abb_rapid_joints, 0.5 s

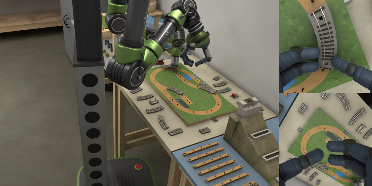R joints -40 -22 142 -38 -101 -124, 305 -120 1127, 0 0 -100, -87 50 0, 5, tips 0 -11 129, 12 10 131, -12 10 131. L joints 6 -15 94 -41 -66 -102, 374 320 881, 1 2 -100, 31 95 2, 17, tips 0 17 129, 12 -16 131, -12 -16 131. Torso joints 831. Base. Camera -113 -1082 1663, 17 82 -55, 98 -17 4
T_ROB_R: MoveAbsJ [-40.1,-21.8,142.0,-38.1,-100.9,-124.1], vmax, fine, tool0;
T_ROB_R: g_MoveTo 4.5;
T_ROB_R: Set_thumb [0.0,-11.5,129.3];
T_ROB_R: Set_index [11.5,10.1,130.6];
T_ROB_R: Set_middle [-11.5,10.1,130.6];
T_ROB_L: MoveAbsJ [5.8,-14.8,94.4,-41.0,-66.5,-101.6], vmax, fine, tool0;
T_ROB_L: g_MoveTo 16.7;
T_ROB_L: Set_thumb [0.0,17.5,128.8];
T_ROB_L: Set_index [11.5,-16.4,130.6];
T_ROB_L: Set_middle [-11.5,-16.4,130.6];
Set_torso [831.4];
Set_base [0.0,0.0,0.0];

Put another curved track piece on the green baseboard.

T_ROB_R: Set_thumb [0.0,-12.0,129.2];
T_ROB_R: Set_index [11.5,10.5,130.5];
T_ROB_R: Set_middle [-11.5,10.5,130.5];
T_ROB_L: MoveAbsJ [5.7,-14.5,93.0,-41.3,-65.7,-100.6], vmax, fine, tool0;
T_ROB_L: g_MoveTo 1.6;
T_ROB_L: Set_thumb [0.0,11.0,125.1];
T_ROB_L: Set_index [11.5,-10.9,127.8];
T_ROB_L: Set_middle [-11.5,-10.7,127.9];
Set_base [0.1,0.0,0.0];
